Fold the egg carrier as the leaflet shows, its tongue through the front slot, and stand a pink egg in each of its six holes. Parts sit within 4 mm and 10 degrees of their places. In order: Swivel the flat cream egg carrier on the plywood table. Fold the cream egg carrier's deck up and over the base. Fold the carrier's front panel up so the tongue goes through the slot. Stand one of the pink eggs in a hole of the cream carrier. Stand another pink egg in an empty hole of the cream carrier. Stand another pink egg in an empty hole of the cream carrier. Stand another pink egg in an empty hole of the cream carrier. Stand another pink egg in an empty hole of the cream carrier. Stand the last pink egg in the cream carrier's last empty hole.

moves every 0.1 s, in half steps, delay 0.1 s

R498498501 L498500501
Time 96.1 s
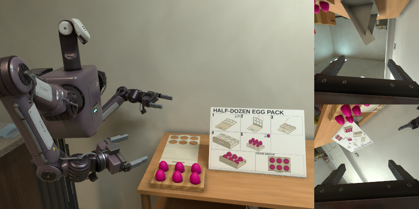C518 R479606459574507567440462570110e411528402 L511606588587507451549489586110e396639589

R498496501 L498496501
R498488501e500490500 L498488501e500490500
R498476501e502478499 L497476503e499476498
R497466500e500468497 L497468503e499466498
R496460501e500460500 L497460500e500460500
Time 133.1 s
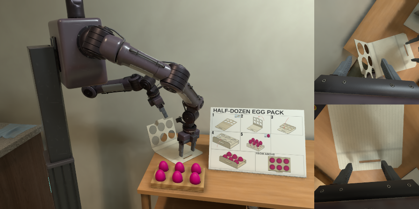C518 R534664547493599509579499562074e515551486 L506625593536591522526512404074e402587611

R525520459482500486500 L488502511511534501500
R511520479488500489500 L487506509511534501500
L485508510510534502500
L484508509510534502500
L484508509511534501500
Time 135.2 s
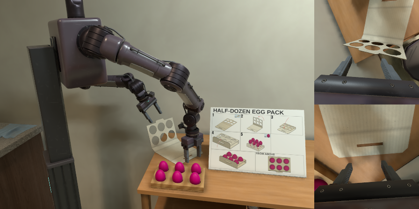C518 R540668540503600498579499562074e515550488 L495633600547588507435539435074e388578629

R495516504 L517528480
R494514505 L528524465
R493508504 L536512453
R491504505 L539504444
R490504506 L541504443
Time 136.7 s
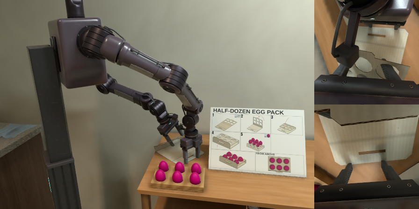C518 R538670542502600497579500562073e514552491 L524655563546588507435539435074e425581607

L511540482
L505538488
L503526492
L499516496498500501500
L499512498497500503500
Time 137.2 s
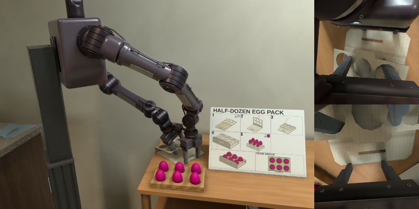C518 R538670542502600497579500562073e514552491 L526664560547588507435540435074e430580601

L497514500
L498510501
R496502501 L498510501498500501500
R496500493501496502500 L498512501
R493498483501490502500 L497514503498500501500
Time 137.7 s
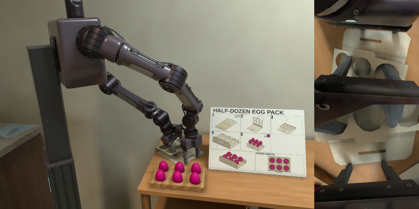C518 R538670542502600497578500562073e514552492 L526666560546589506434538435074e430580599

R488496474501484504500 L497514503
R482496473502478506500
R480498475501478504500 L497514503500498500500
R482500479500482503500
R489498488501488502500
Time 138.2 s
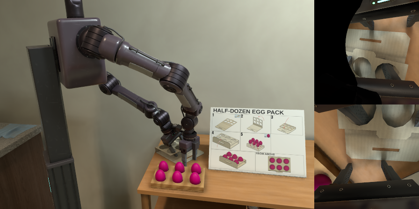C518 R534670535499600499565502576074e515550484 L526666560545589505433537435073e430580599

hold
hold
hold
hold
R511500512499512498500
R523500523497524497500
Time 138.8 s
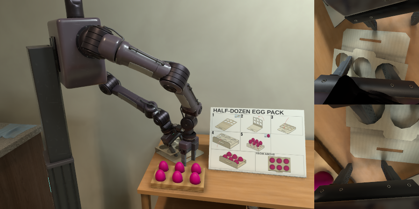C518 R534670534499600499565502576074e515550483 L526666560545589505433537435073e431580599

R528500526498528494500
R525500523498526494500
R513502515499516496500 L497510503
R501504510 L497508503
R495504507500500500500 L497506503
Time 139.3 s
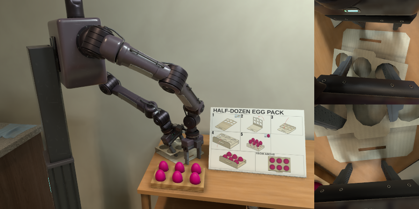C518 R540671540502600497579500562074e514552490 L526666560545589505433537435073e430580599

R492500507 L497504503
R489500512
R488500513
L498506501
L498508501
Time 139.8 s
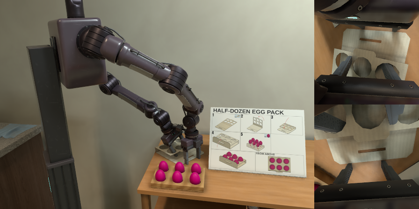C518 R539671541503600496579500562073e514553491 L526666560545589505433537435074e430580599

L498510501
L498512501
L497514503
L497516503
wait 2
R489500512 L497510503
R488500513 L498506501
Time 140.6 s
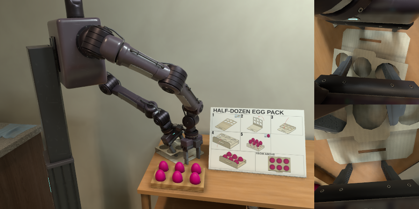C518 R539671541503600496578500562073e514553492 L526666560544589505433537435073e431580599

L498500501
R485500516 L498496501
R485500516 L499498498
R485500516 L500500497
R488500513
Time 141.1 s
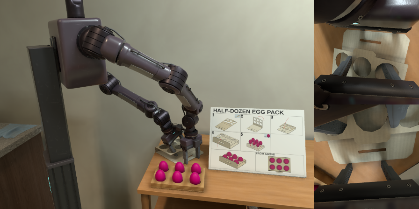C518 R538671542503600496578500562074e513553492 L526665560544589505433537436074e430580600

R488500513
hold
R488500513
hold
hold
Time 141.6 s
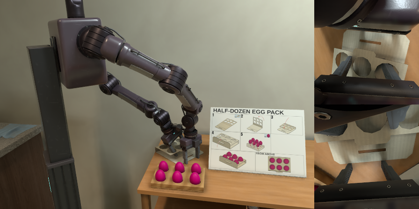C518 R538671542503600496578500562074e513553492 L526665560544589506433537436074e430580599

hold
hold
hold
hold
L499502498
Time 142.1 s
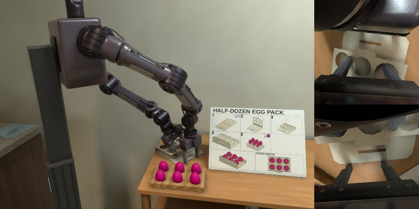C518 R538671542503600496578500562074e513553492 L526665560545589506433537436074e430580599

R489500509 L499506498
L499510498
L499512498
L498514501
L498516501
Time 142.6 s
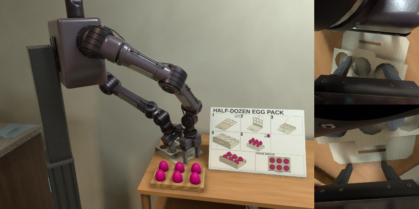C518 R538671542503600496578500562073e513553493 L526666560545589505433537436074e431580599

hold
hold
R498500504503500503500
R509498498503498503500
R509496489503494503500
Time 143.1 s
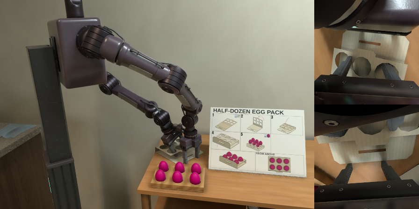C518 R538671542502600497578500563073e513553493 L526666560544590505433537435073e431580599

R504496478501492502500
R490496474503484503500 L497516503
R482498473501478504500e507486478
R480498475501478504500e508486482
R483498478501482504500 Le507496496
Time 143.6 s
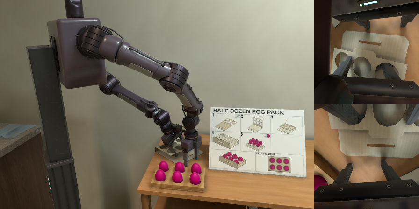C518 R536670536500600498567501574074e515550486 L526666560544590504433536435073e431580599

R489498488501490502500
R496500498501496502500
hold
hold
R497504503499500498471
